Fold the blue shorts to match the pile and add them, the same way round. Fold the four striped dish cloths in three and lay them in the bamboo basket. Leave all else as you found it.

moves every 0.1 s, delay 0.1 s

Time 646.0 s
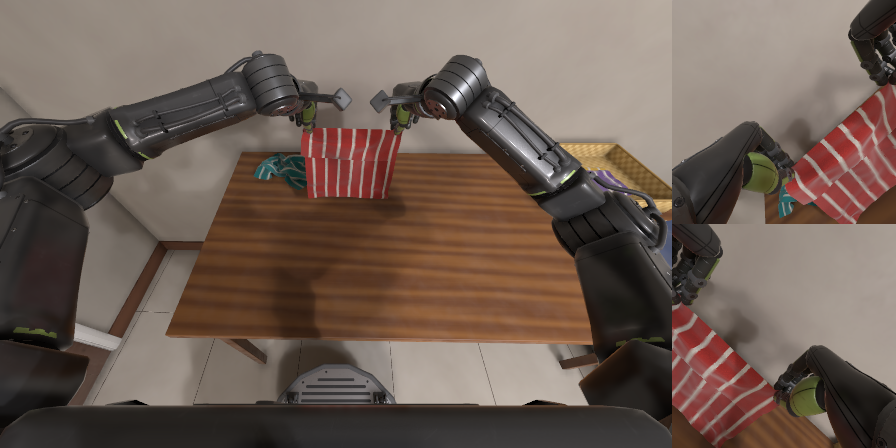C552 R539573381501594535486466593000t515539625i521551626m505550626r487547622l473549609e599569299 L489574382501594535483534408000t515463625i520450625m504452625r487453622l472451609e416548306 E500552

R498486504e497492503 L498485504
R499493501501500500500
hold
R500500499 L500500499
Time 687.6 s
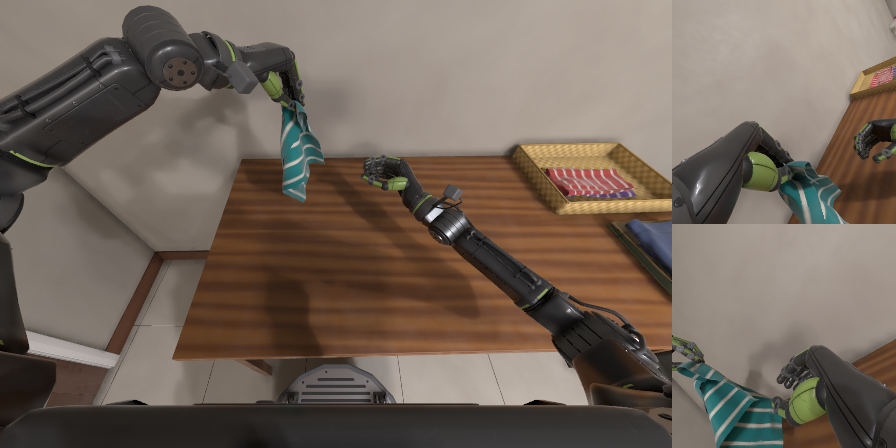C552 R523594364403500523523475594019t515530624i521564625m504564625r487564622l473566609e607604268 L484556368529588537445547431000t514461625i521449626m503451626r488453622l472452610e396548294 E500552

hold
hold
hold
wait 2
L501499499
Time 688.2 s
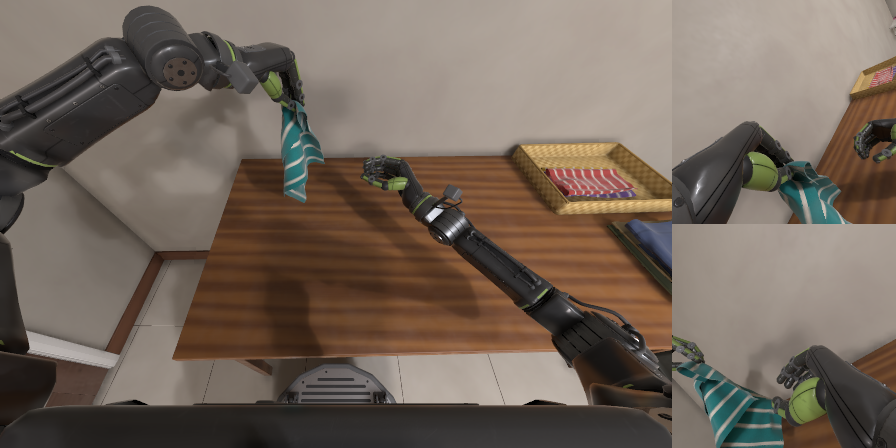C552 R523594364403500523523475594019t515530624i521564625m504564625r487564622l473566609e607604268 L484556368529588537445547431000t514461625i521449626m503451626r488453622l472452610e396548294 E500552

hold
hold
hold
hold
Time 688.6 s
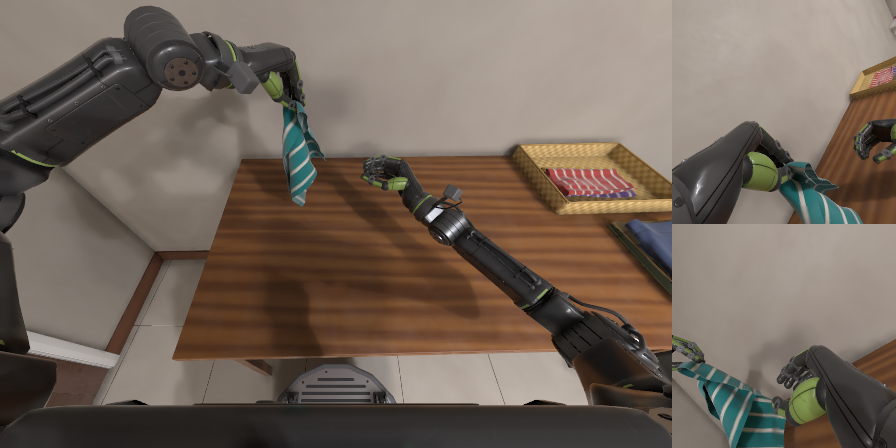C552 R523594364403500523523475594019t515530624i521564625m504564625r487564622l473566609e607604268 L485556368529588537445547431000t514461625i521449626m503451626r488453622l472452610e396548294 E500552

hold
hold
hold
hold
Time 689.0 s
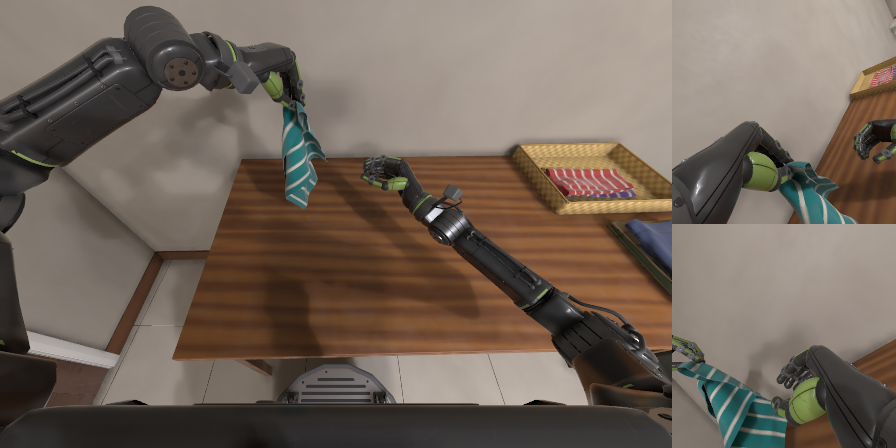C552 R523594364403500523523475594019t515530624i521564625m504564625r487564622l473566609e607604268 L485556368529588537445547431000t514461625i521449626m503451626r488453622l472452610e396548294 E500552

hold
hold
hold
hold
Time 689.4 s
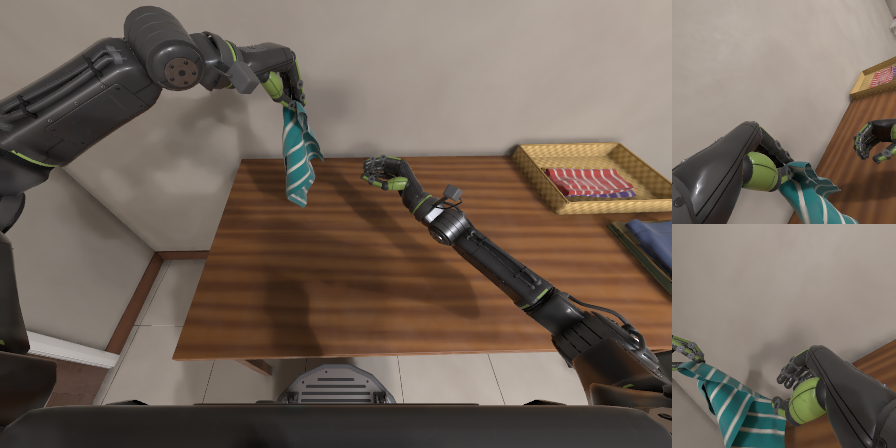C552 R523594364403500523523475594019t515530624i521564625m504564625r487564622l473566609e607604268 L485556368529588537445547431000t514461625i521449626m503451626r488453622l472452610e396548294 E500552

hold
hold
hold
hold
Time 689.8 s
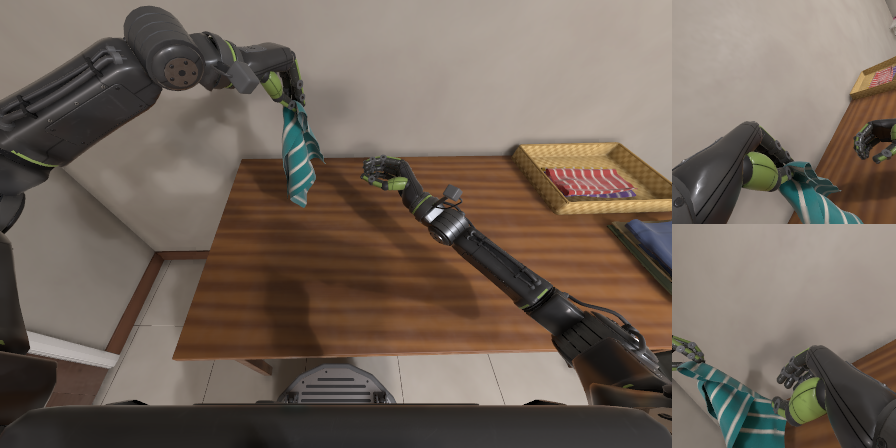C552 R523594364403500523523475594019t515530624i521564625m504564625r487564622l473566609e607604268 L485556368529588537445547431000t514461625i521449626m503451626r488453622l472452610e396548294 E500552

hold
hold
hold
hold
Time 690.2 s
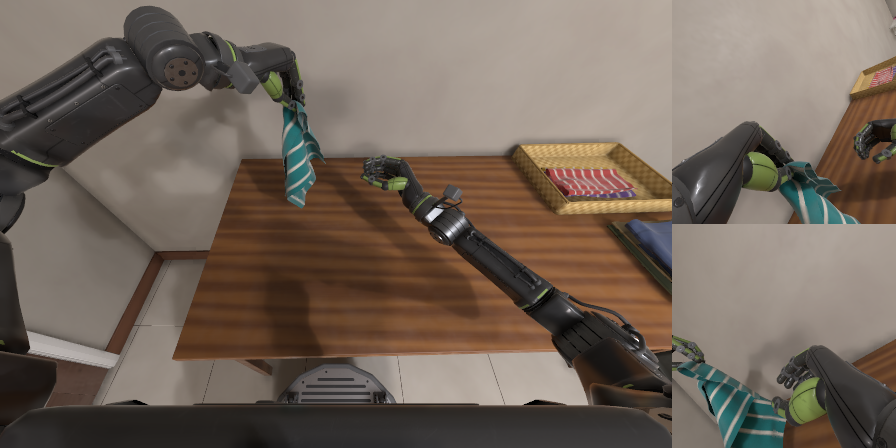C552 R523594364403500523523475594019t515530624i521564625m504564625r487564622l473566609e607604268 L485556368529588537445547431000t514461625i521449626m503451626r488453622l472452610e396548294 E500552

hold
hold
hold
hold
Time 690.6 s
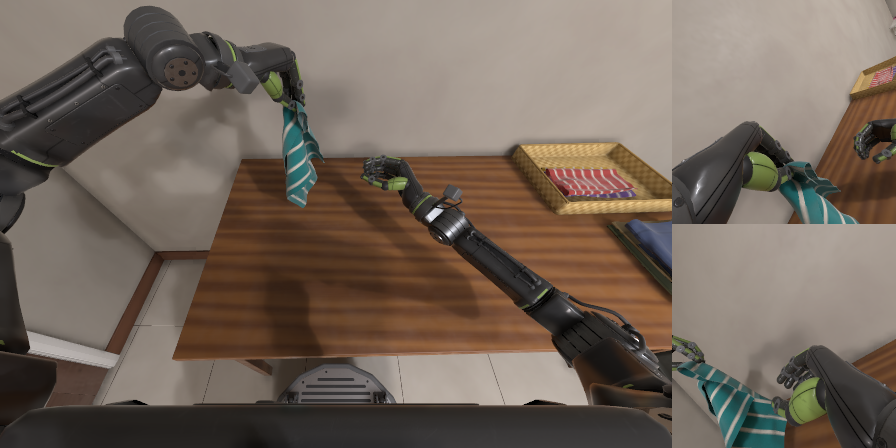C552 R523594364403500523523475594019t515530624i521564625m504564625r487564622l473566609e607604268 L485556368529588537445547431000t514461625i521449626m503451626r488453622l472452610e396548294 E500552

hold
hold
hold
hold
hold
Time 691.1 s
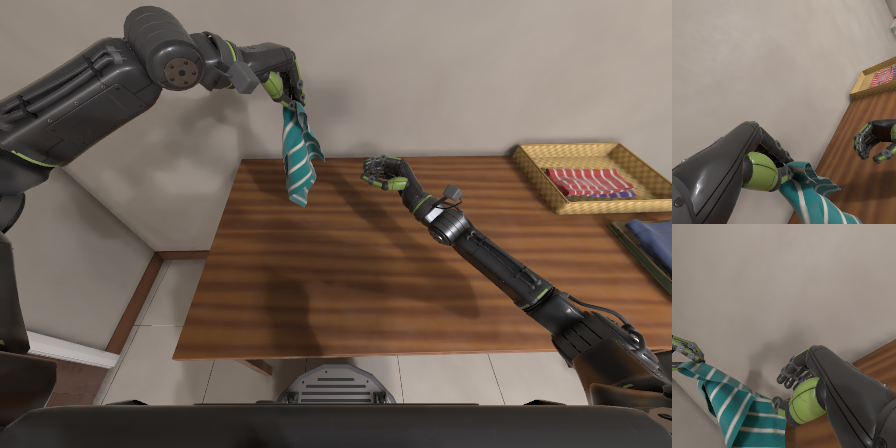C552 R523594364403500523523475594019t515530624i521564625m504564625r487564622l473566609e607604268 L485556368529588537445547431000t514461625i521449626m503451626r488453622l472452610e396548294 E500552

hold
hold
R496499499501501500500
R491498499502503499500
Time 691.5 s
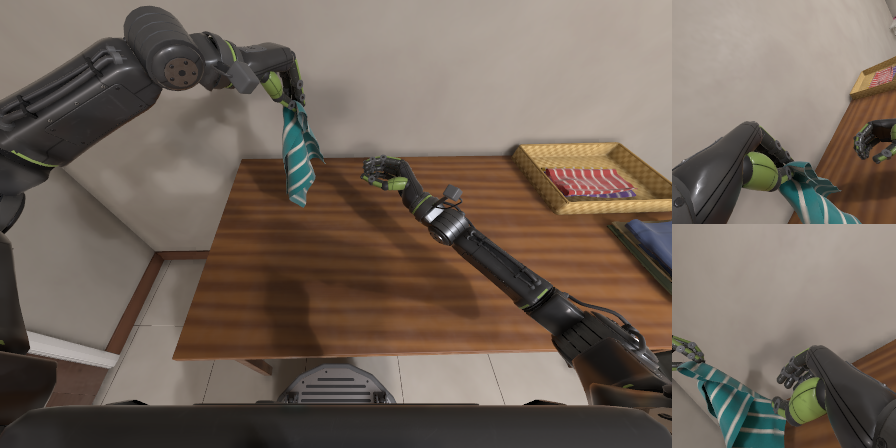C552 R523594364403500523523475594019t515530624i521564625m504564625r487564622l473566609e607604268 L485556368529588537445547431000t514461625i521449626m503451626r488453622l472452610e396548294 E500552

R484497499502507499500
R480497499503510499500
R477497499503511499500
R476497500503512499500
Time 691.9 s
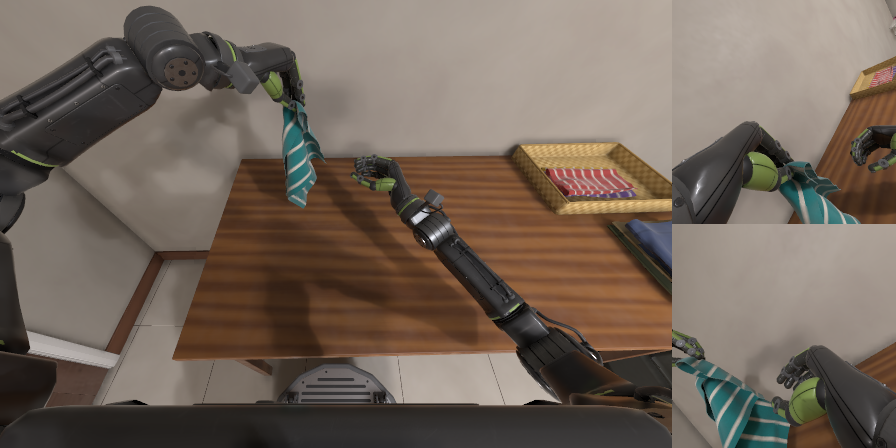C552 R516593364406500534532472590019t515530624i521564625m504564625r487564622l473566609e596614265 L485556368529588537445547431000t514461625i521449626m503451626r488453622l472452610e396548294 E500552

R476496500503512499500
R478497500503511499500
R484498500502508499500
R491499500501506499500
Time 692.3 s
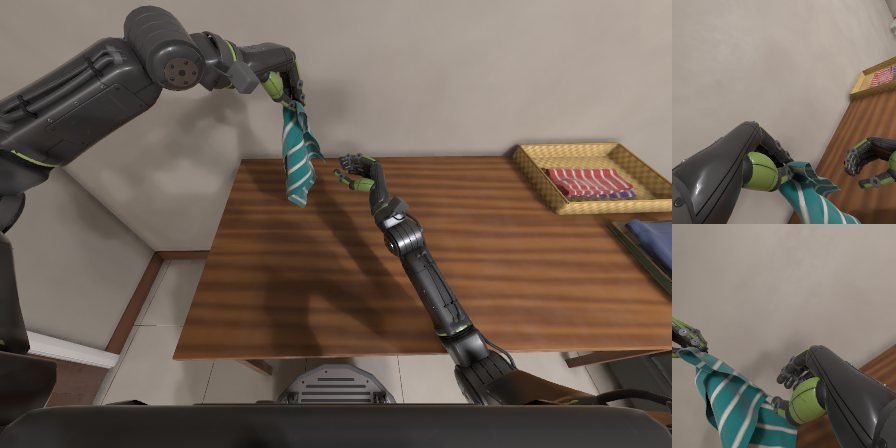C552 R507592365413500549546467583019t515530624i521564625m504564625r487564622l473566609e571626258 L485556368529588537445547431000t514461625i521449626m503451626r488453622l472452610e397548294 E500552

R496498499
hold
R501499499
hold
hold
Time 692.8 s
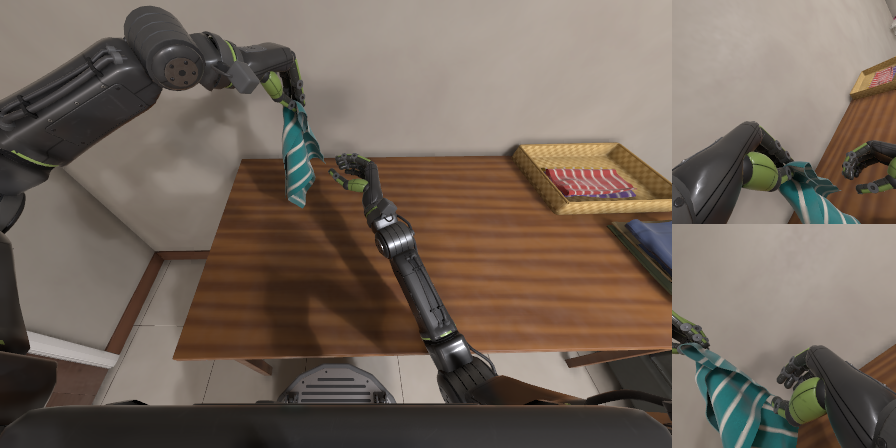C552 R505592366415500552549467580019t515530624i521564625m504564625r487564622l473566609e563627256 L485556368529588537445547431000t514461625i521449626m503451626r488453622l472452610e397548294 E500552

R498498501
R494498504
R488498507
R484498510
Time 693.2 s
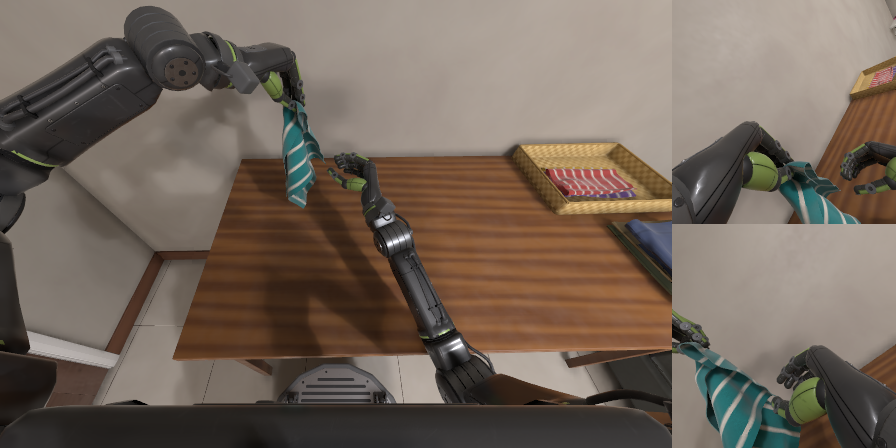C552 R504592367415500552549467581019t515530624i521564625m504564625r487564622l473566609e562627257 L485556368529588537445547431000t514461625i521449626m503451626r488453622l472452610e397549294 E500552

R482498512501500500500
R483498512
R487498508500500501500
R492498504e495496507 L501499498
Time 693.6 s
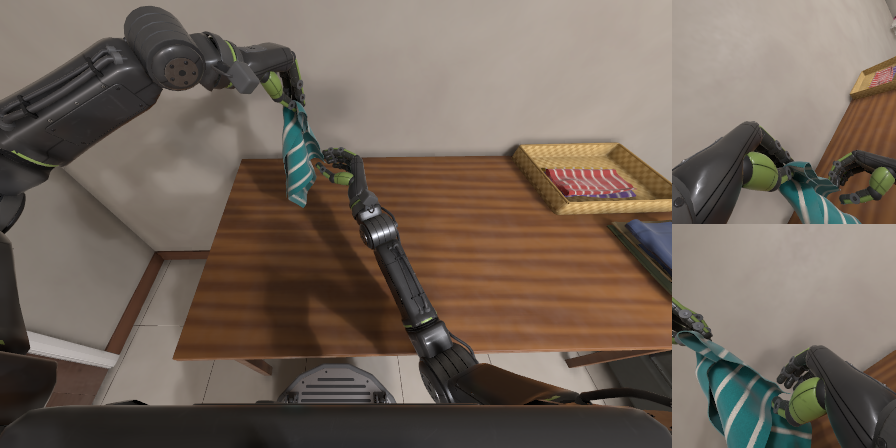C552 R496591372415500552549466580019t515530624i521564625m504564625r487564622l473566609e555625262 L485556368529588537445547431000t514461625i521449626m503451626r488453622l472452610e397549294 E500552

R497498502e500498505
Re500499503
hold
hold
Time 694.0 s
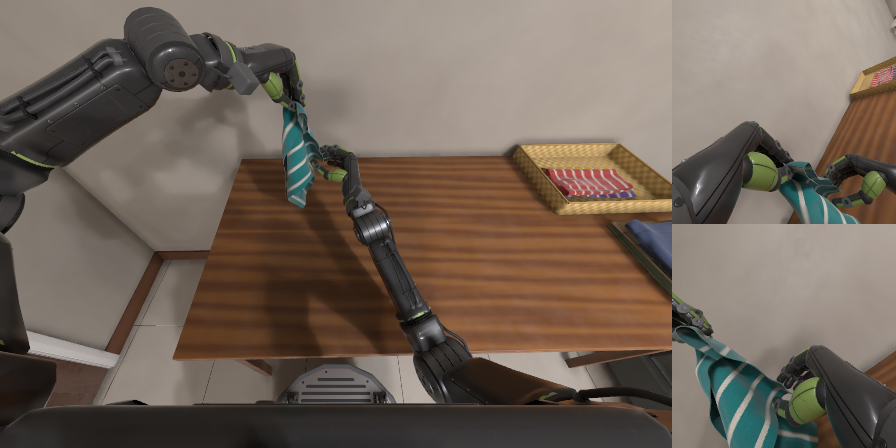C552 R494591374415499552549467580019t515530624i521564625m504564625r487564622l473566609e553625263 L485556368529588537445547431000t514461625i521449626m503451626r488453622l472452610e397549294 E500552

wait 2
R502499498
hold
R502499499
hold
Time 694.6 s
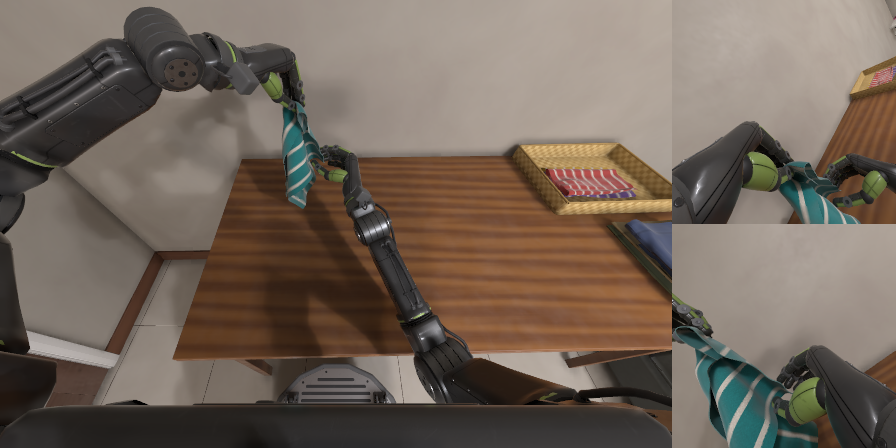C552 R494591373415499552549467580019t515530624i521564625m504564625r487564622l473566609e553625263 L485556368529588537445547431000t514461625i521449626m503451626r488453622l472452610e397549294 E500552

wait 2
Rt500503500i500496500m500496500r500495500l500496500
Rt500504500
Ri500496500m500495500r500494500l500495500
Rt500503500i500496500m500495500r500494500l500495500
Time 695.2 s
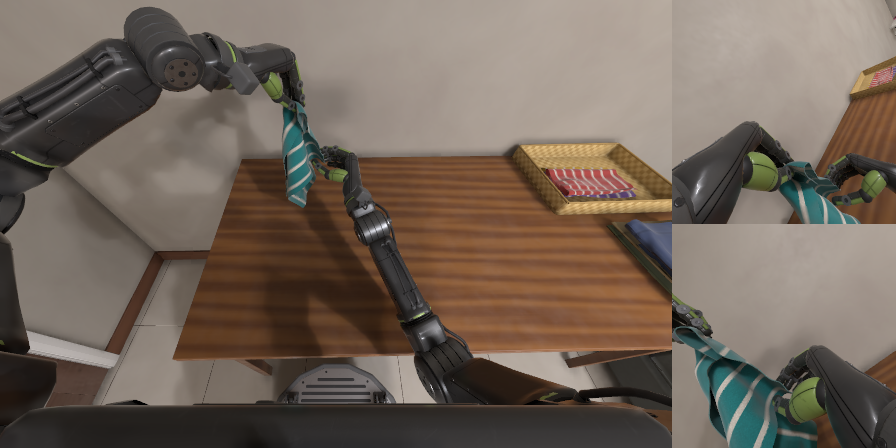C552 R494591373415499552549467580012t515533624i521560625m504561625r487560622l473562609e553625263 L485556368529588537445547431000t514461625i521449626m503451626r488453622l472452610e397549294 E500552

Rt500503500i500496500m500495500r500494500l500495500
Rt500503500i500496500m500495500r500494500l500495500
Rt500503500i500496500m500495500l500495500
Rt500503500i500495500m500495500l500496500
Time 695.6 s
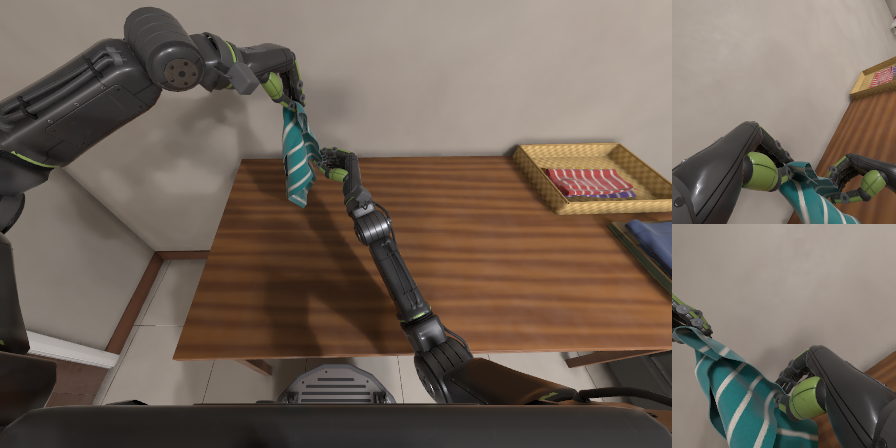C552 R494591373415499552549467580003t515537624i521556625m504554625r487552622l472556609e553625263 L485556368529588537445547431000t514461625i521449626m503451626r488453622l472452610e397549294 E500552

Rt500504500i500495500m500495500r500495500l500495500
Ri500495500m500495500l500495500
Rt500505500i500494499
Rt500506500
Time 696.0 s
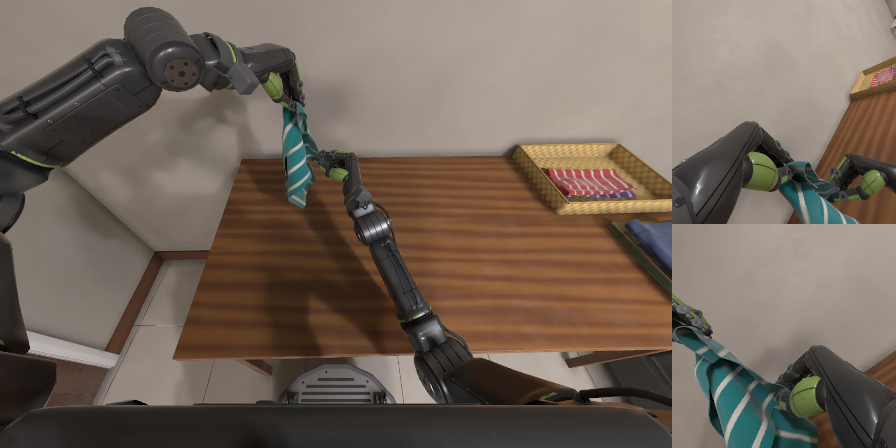C552 R494591373415499552549467580000t515538625i521551626m504549626r487547622l472550609e553625263 L485556368529588537445547431000t514461625i521449626m503451626r488453622l472452610e397549294 E500552

Rt500505499i500496499
Rt501511496i499492497m500495497
Rt502518493i498488495m500493496
Rt502521491i498488495m500493496
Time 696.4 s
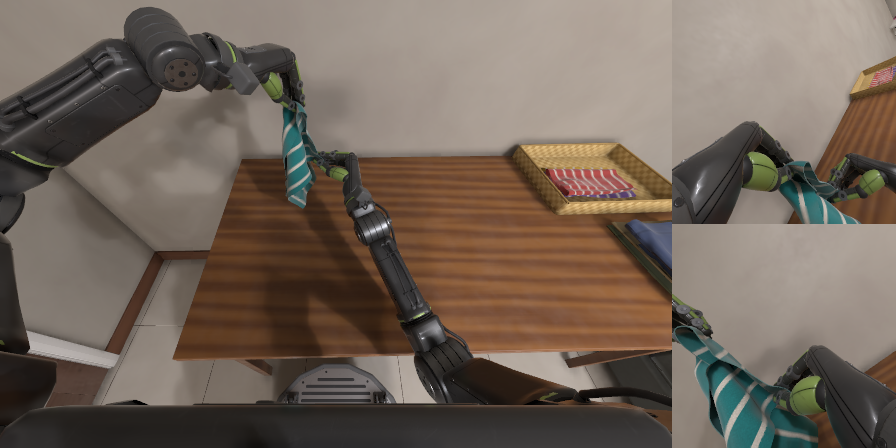C552 R494591373415499552549467580000t515538625i521549625m504548626r487547622l472549609e553625263 L485556368529588537445547431000t514461625i521449626m503451626r488453622l472452610e397549294 E500552

Rt502521492
hold
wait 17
R504497499500500498500
R508493498500501495500
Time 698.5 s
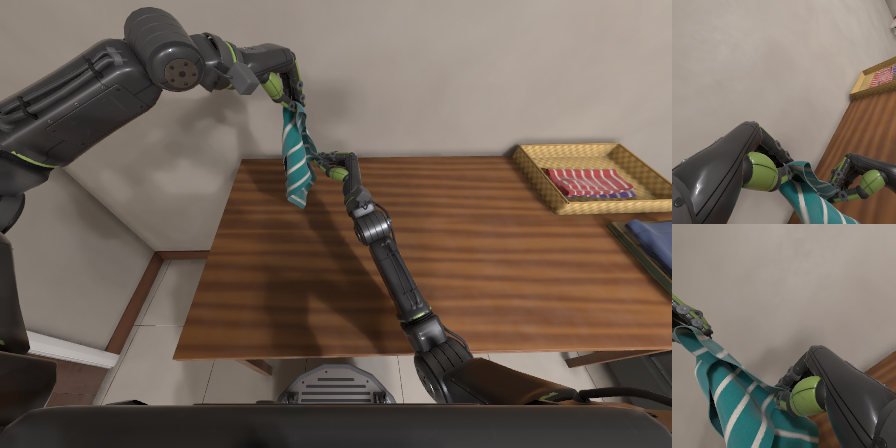C552 R494591373415499552549467580000t514538625i520548625m503547625r487547622l472549609e553625263 L485556368529588537445547431000t514461625i521449626m503451626r488453622l472452610e397549294 E500552

R514488498500503492500
R518483498500504489500 L502499499500499500500
R519479499500504487500 L502499500
R519478499499504486500 L502500500500499501500
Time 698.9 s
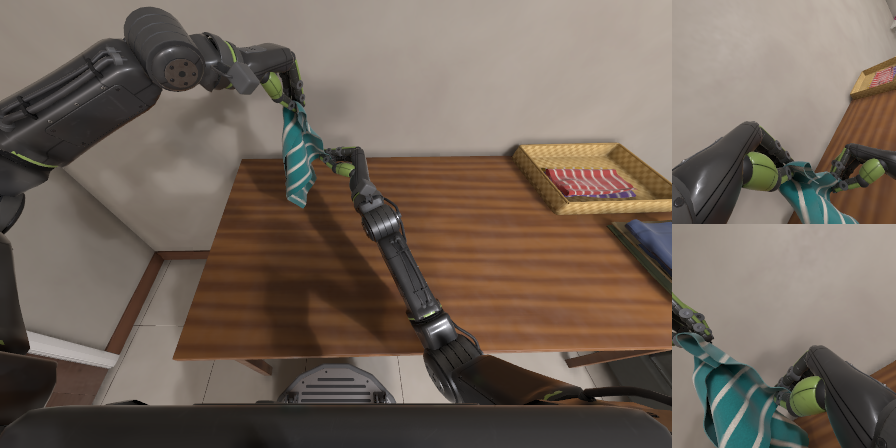C552 R499588373417509555548461579000t514538625i520549625m503547625r487547622l472549609e559624265 L485556368529588537445547431000t514461625i521449626m503451626r488453622l472452610e397549294 E500552

R518479499499504486500 L501500500500498501500
R516478498499504486500 L501500500
R515477498500504486500e523485520 L501500500500499499500
R514477499500504486500 L501500500500499499500
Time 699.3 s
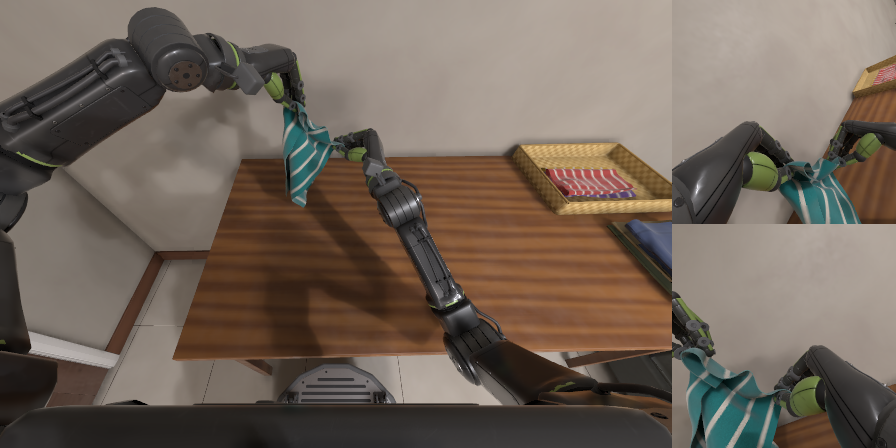C552 R507579373425527560544453576000t514538625i520549625m503547625r487547622l472549609e568620272 L485556368528588538446547430000t514461625i521449626m503451626r488453622l472452610e397548294 E500552

R514477499499504486500 L500500500501499500500
R513476499499504486500 L501501500501499500500
R511476499500504485500 L500501500501498499500
R510476499500504486500 L500501501
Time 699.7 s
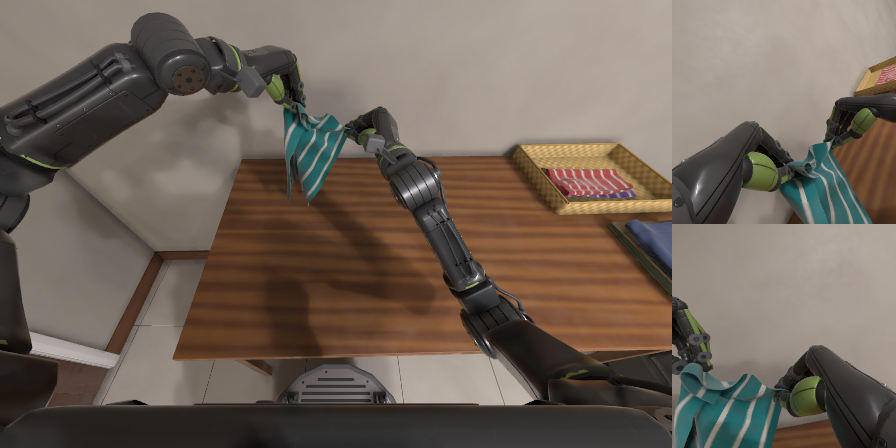C552 R513571373436542564538445574000t514538625i520549625m503547625r487547622l472549609e576613281 L485557369528588539448548429000t514461625i521449626m503451626r488453622l472452610e397549294 E500552

R509476499499504487500 L500501501501499499500
R508477499499504487500 L501501501502499500500
R506482499500503490500 L501500500501499500500
R504488499500502494500 L501500500
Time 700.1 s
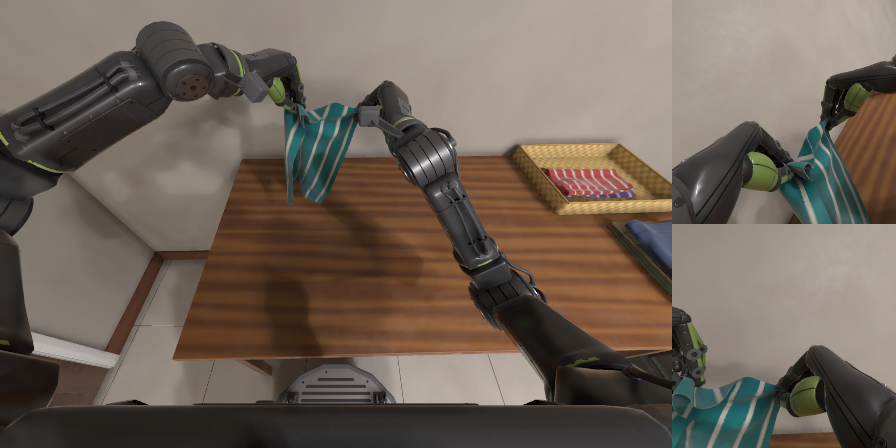C552 R517561373450554567531439573000t514538625i520549625m503547625r487547622l472549609e579604289 L485558370528587541450550429000t514461625i521449626m503451626r488453622l472452610e397550294 E500552

R502494499
R501497499500500499500
hold
hold
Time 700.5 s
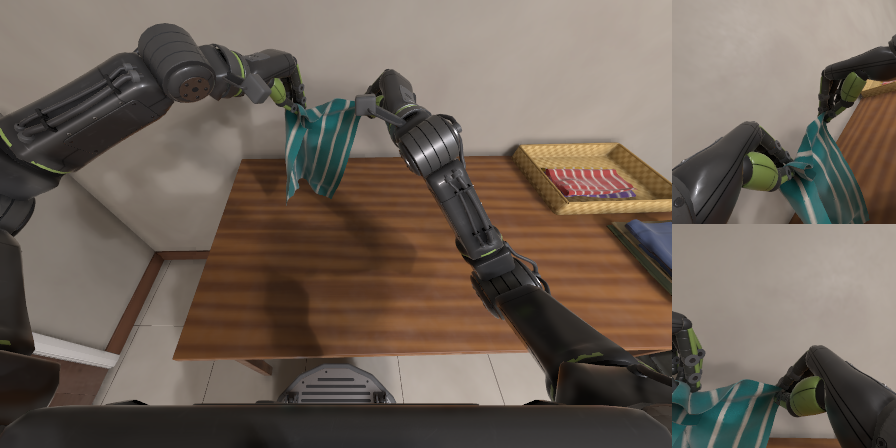C552 R518559373454557568529437572000t514538625i520549625m503547625r487547622l472549609e579601292 L485558370528587541450550429000t514461625i521449626m503451626r488453622l472452610e397551294 E500552

hold
R501497499501501498500 Lt503485494i500508497m501503497r499497500l499496500
R501496499501501496500 L500498498t502498498i500496500m500493499r500493499l499488501
R500494500501501495500 Lt501510500i500487500m501488499r500483500l499481501
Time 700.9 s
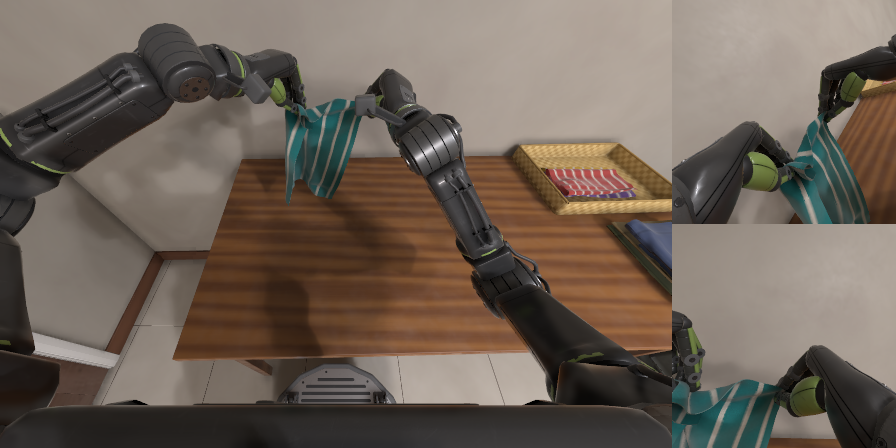C552 R518558373455558569528436572000t514538625i520549625m503547625r487547622l472549609e579601292 L485558370528587541450550429000t514461625i521449626m503450626r488452622l472451610e397551294 E500552

R500493500500502494500e502490508 Lt501513500i499484500m500486499r500487500l500487500
R500493500500502494500 L500498498t500512500i500488499m500489500r500490500l501495499
R501493501501502494500 Lt500505500i500496500r500495500l501497499
R501494501501502494500 Lt500501500m500498501l501497499
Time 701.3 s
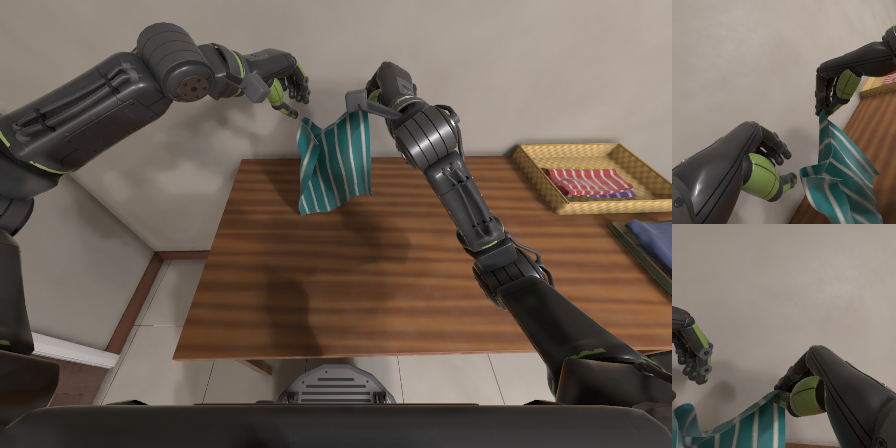C552 R518556374462561570524434571000t514538625i520549625m503547625r487547622l472549609e580597295 L485558370528587541450550429022t515472624i521434626m504435625r488437622l472434610e397550294 E500552

R501495500501501496500 L501498499
R501497499500500497500 Lr500499500
hold
hold
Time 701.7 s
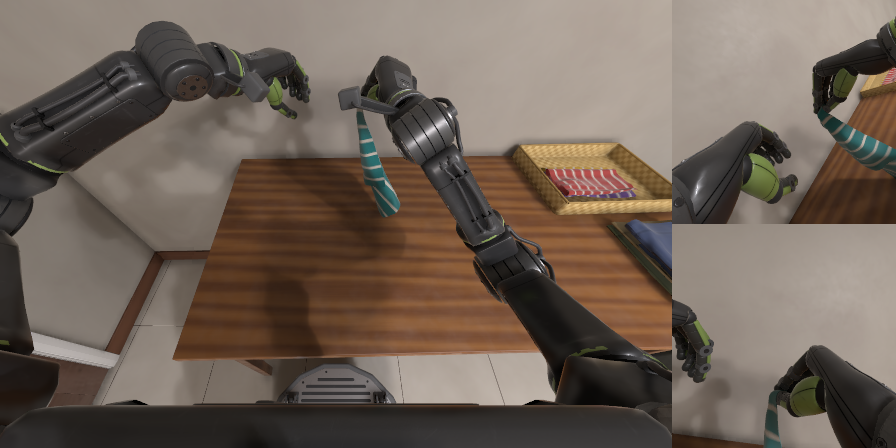C552 R519555374467562571521432570000t514538625i520549625m503547625r487547622l472549609e579595297 L485558370528587541450550429024t515473624i521434626m504433626r488433622l473431609e397550294 E500552

R500499499
hold
hold
hold
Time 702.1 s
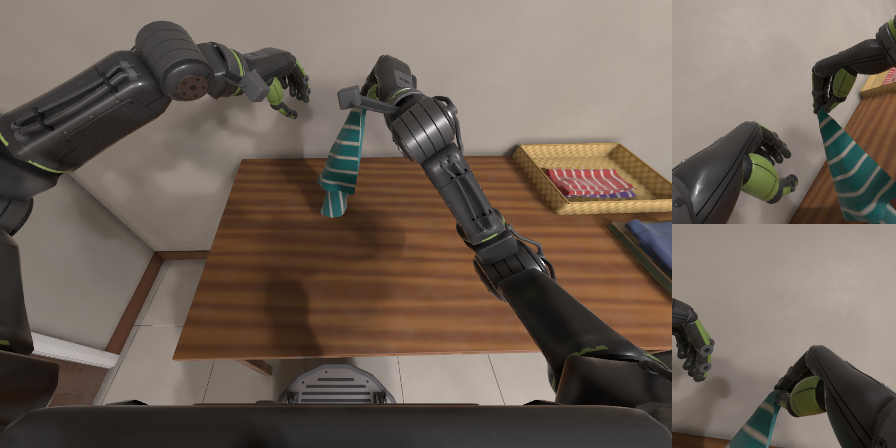C552 R519555374468563571521432570000t514538625i520549625m503547625r487547622l472549609e579595297 L485558370528587541450550429024t515473624i521434626m504433626r488433622l473431609e397550294 E500552

R502497499501501498500 L497495495
R504495501501502495500 L493490491
R506493503502503490500 L487482487
R507492504502504487500 L484478484
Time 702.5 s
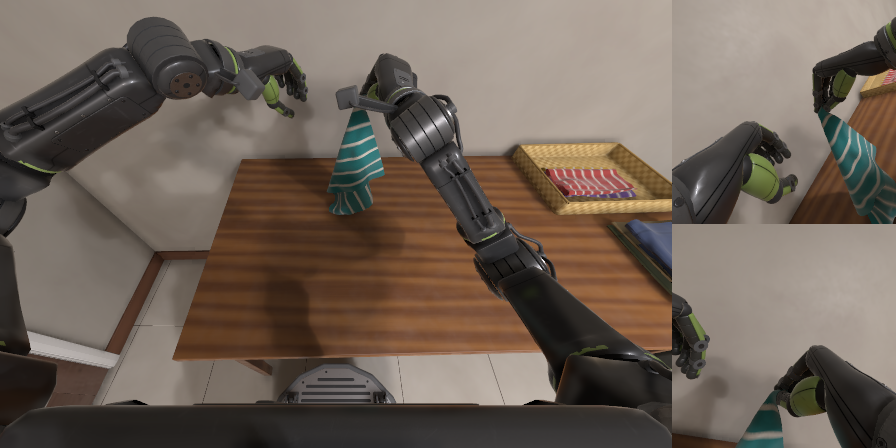C552 R519554375471563572519430569000t513538625i520549625m503547625r487547622l472549609e579594298 L483556368528587541450550429024t515473624i521434626m504433626r488433622l473431609e396550293 E500552

R506492503501504488500 L486481486
R504494502501502492500 L490488490
L496494495
R501498500500500499500 L500498497500500500500
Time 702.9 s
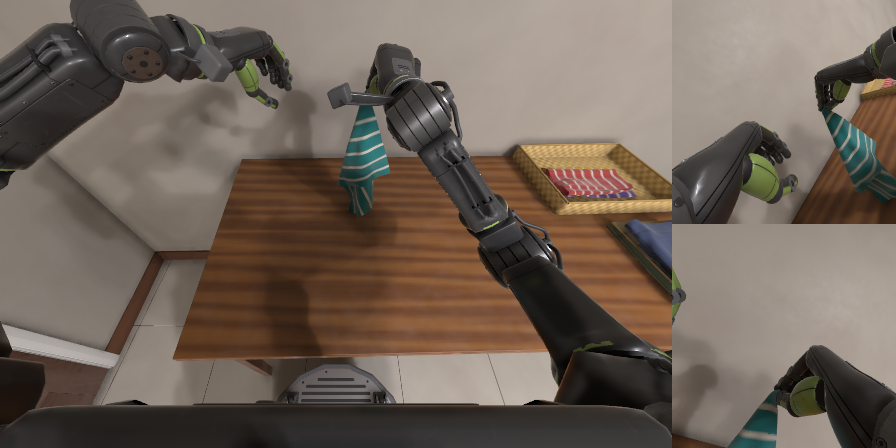C552 R522552377485565574511427567000t513538625i520548625m503547625r487547622l472549609e580589301 L477549363528587541450550429024t515473624i521434626m504433626r488433622l473431609e391547288 E500552

R501498499
L501499499
R501499498
hold
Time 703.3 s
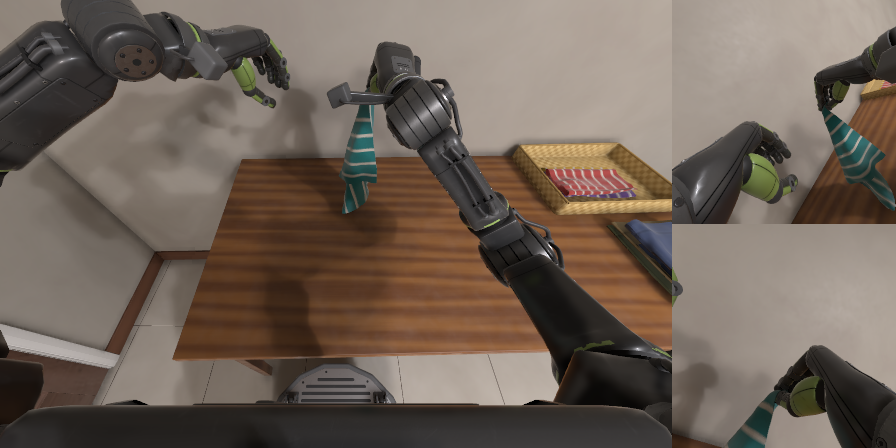C552 R522551377485566574510426567000t513538625i520548625m503547625r487547622l472549609e580589301 L477548363528587541451550429024t515473624i521434626m504433626r488433622l473431609e391547288 E500552

hold
L502498499
hold
hold
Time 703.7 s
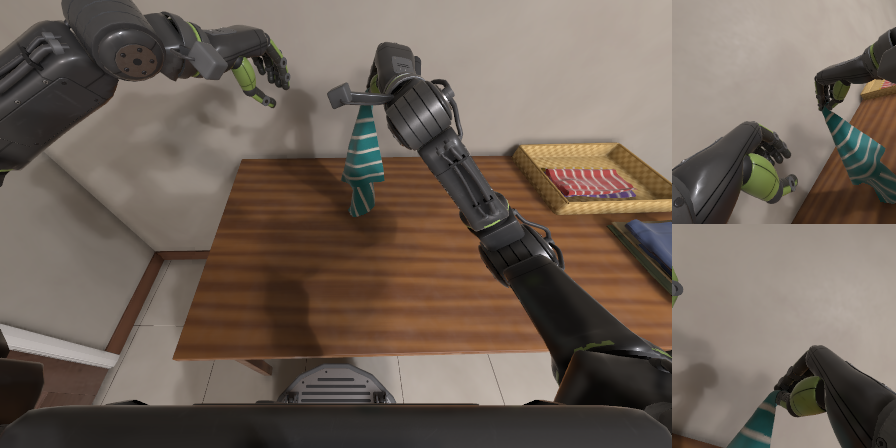C552 R522551377485566574510426567000t513538625i520548625m503547625r487547622l472549609e580589301 L477548363528587541451550429024t515473624i521434626m504433626r488433622l473431609e391547288 E500552

hold
hold
hold
hold
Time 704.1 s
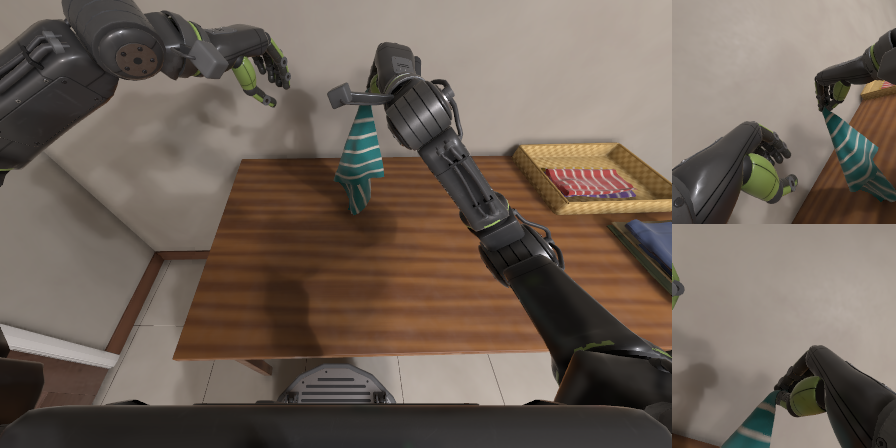C552 R522551377485566574510426567000t513538625i520548625m503547625r487547622l472549609e580589301 L477548363528587541451550429024t515473624i521434626m504433626r488433622l473431609e391547288 E500552

hold
hold
hold
hold
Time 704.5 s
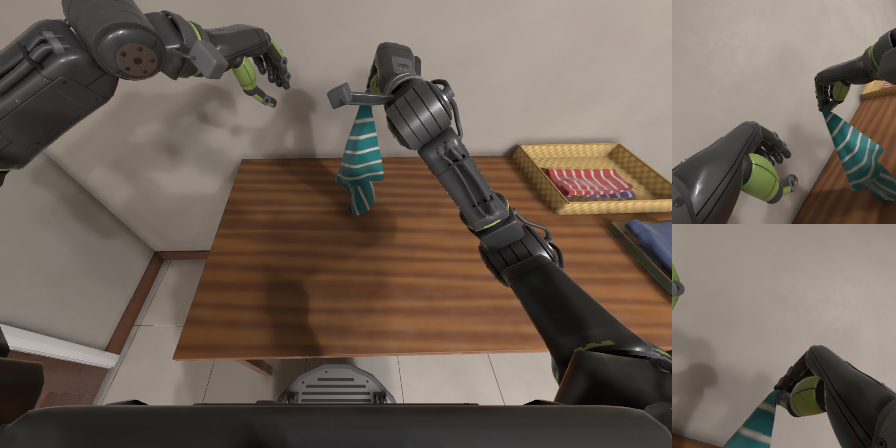C552 R522551377485566574510426567000t513538625i520548625m503547625r487547622l472549609e580589301 L477548363528587541451550429024t515473624i521434626m504433626r488433622l473431609e391547288 E500552

R501499499500501500500 L500500499500499499500
R502498500501502499500 L500502498500498497500
R503498501501503498500 L500505497499497495500
R504498501500504497500 L500507497498496493500
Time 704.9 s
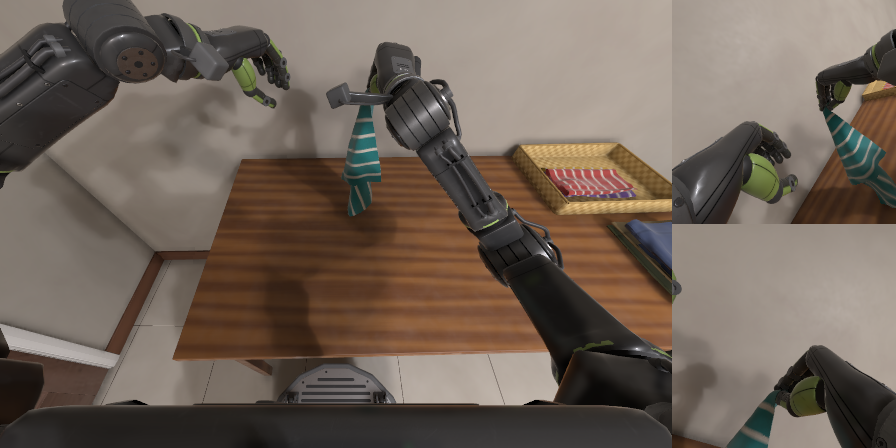C552 R523551377487565575511426566000t513538625i520548625m503547625r487547622l472549609e580589301 L477549363530586541453551428024t515473624i521434626m504433626r488433622l473431609e391547288 E500552

R505498501500505496500 L500508496498496491500
R505497502500506496500 L500509496498495491500
R505497502500506496500 L500509496499495491500
R504497502501505496500 L500509497499495491500
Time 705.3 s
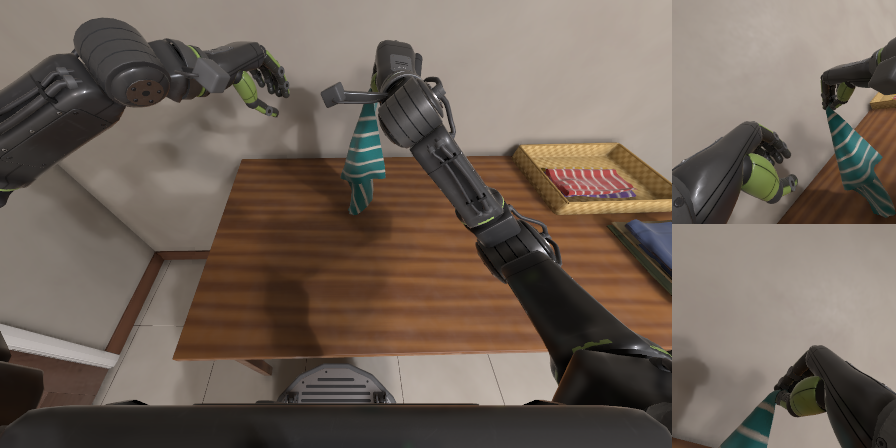C552 R525551378496566575512425566000t513538625i520548625m503547625r487547622l472549609e579587302 L477553362537583541464554424024t515473624i521434626m504433626r488433622l473431609e389551286 E500552

R505498502501505497500 L500510497498495491500
R505498502500505497500 L500510496498495491500
R505498501500505496500 L500510496498495492500
R505497501501506496500 L500509497498495492500
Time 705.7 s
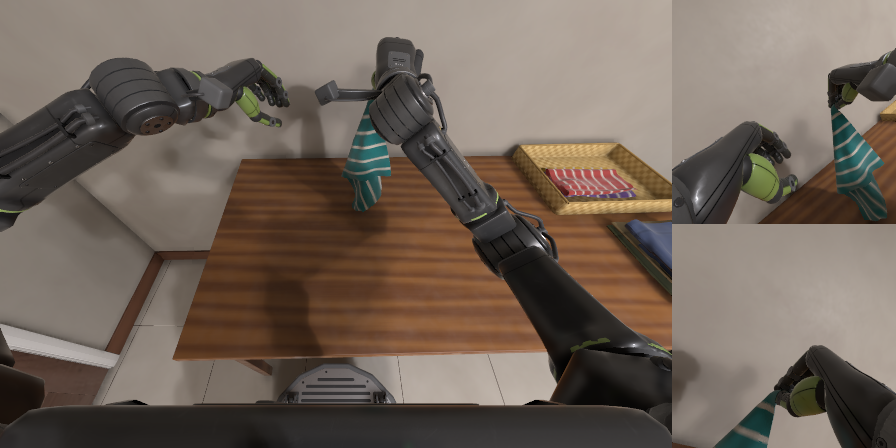C552 R527550380505565576513425564000t513538625i520548625m503547625r487547622l472549609e577586303 L477557361545579542477556420024t515473624i521434626m504433626r488433622l473431609e387557283 E500552

R505498502501506496500 L501509497498495491500
R505498502500505496500e499493504 L501510497498495491500e499510496
R505498502500505497500 L501510497498495491500
R506497502500506497500 L501510497498495491500
